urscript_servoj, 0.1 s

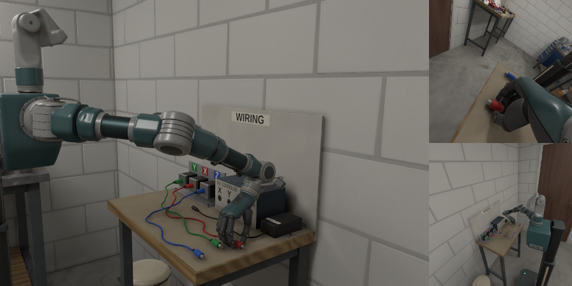R joints 86 53 -119 52 -77 105 4, 441 -507 15, -9 -13 -99, -99 11 8, 23, tips 16 31 123, 21 70 126, 4 68 125, -12 69 121, -28 72 109. Torso joints 718. Base. Camera -240 -1167 459, 66 74 -16, 75 -66 1
servoj([1.5069, 0.9305, -2.0848, 0.9030, -1.3390, 1.8354, 0.0670])
rq_move(195)
set_thumb([0.016, 0.031, 0.123])
set_index([0.021, 0.070, 0.126])
set_middle([0.004, 0.068, 0.125])
set_ring([-0.012, 0.069, 0.121])
set_little([-0.028, 0.072, 0.109])
set_torso([0.718])
set_base([0.000, 0.000, 0.0000])

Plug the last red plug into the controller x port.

servoj([1.4988, 0.9226, -2.0849, 0.8861, -1.3379, 1.8310, 0.0577])
rq_move(157)
set_thumb([0.014, 0.021, 0.125])
set_index([0.021, 0.066, 0.125])
set_middle([0.004, 0.067, 0.126])
set_ring([-0.012, 0.068, 0.121])
set_little([-0.028, 0.070, 0.109])
set_base([0.000, 0.000, 0.0001])
